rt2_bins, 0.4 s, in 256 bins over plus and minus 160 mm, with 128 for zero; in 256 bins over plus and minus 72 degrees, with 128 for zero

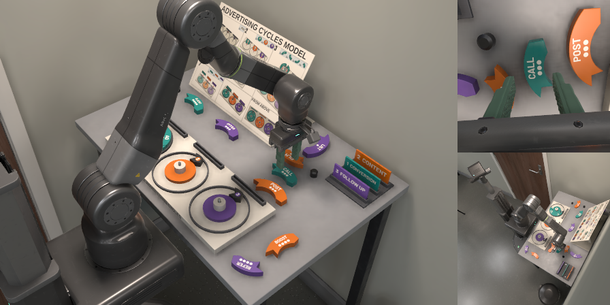R 558 -80 66, 0 0 -100, -100 2 0, 46. Base. Camera -210 -767 1040, 46 57 -68, 77 -63 0

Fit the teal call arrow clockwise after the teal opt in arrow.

0 128 127 114 128 128 128 149 128 128 128
